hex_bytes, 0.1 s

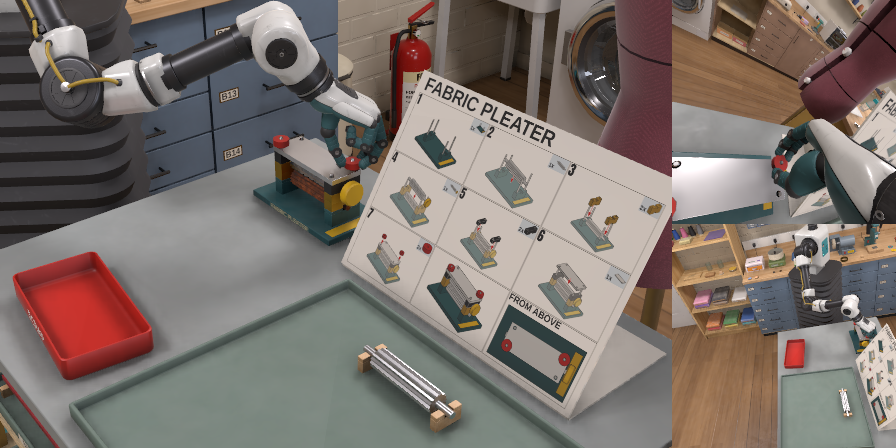R 21 674 1289, 0 100 0, 98 0 18, 16, tips 16 32 124, 24 63 125, 6 63 125, -10 40 59, -21 40 53. Base. Camera 786, 0 52 85, 100 0 0

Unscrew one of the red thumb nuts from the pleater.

8068027FE800800800F9280875983481985981A80084E81080180281D7F980180F800800800
